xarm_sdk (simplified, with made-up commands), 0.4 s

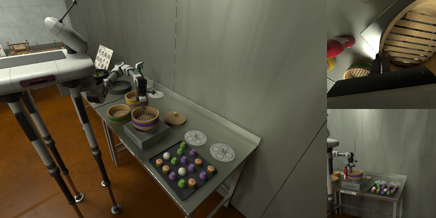R 518 -141 173, 1 1 -100, -29 -96 -1, 5. Base. Camera 62 -1104 872, 46 69 -56, 83 -56 -1
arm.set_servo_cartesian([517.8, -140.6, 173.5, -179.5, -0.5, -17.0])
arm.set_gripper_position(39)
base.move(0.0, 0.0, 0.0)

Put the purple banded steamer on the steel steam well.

arm.set_servo_cartesian([518.0, -140.5, 162.3, -180.6, -0.3, -16.5])
arm.set_gripper_position(2)
base.move(-0.2, -0.2, 0.0)
